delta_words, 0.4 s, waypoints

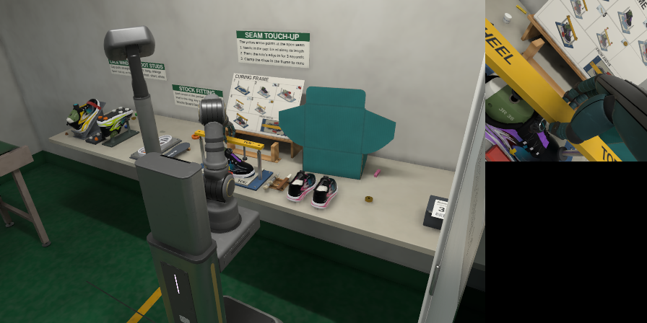R -119 730 1546, 0 100 0, 51 0 86, 28, tips 13 23 104, 19 63 105, 4 64 105. Base. Camera 922, -3 48 87, 100 7 0

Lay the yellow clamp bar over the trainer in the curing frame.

R down 6 tipaway 0 close 15t504533485i499477493m500488497 B500500500
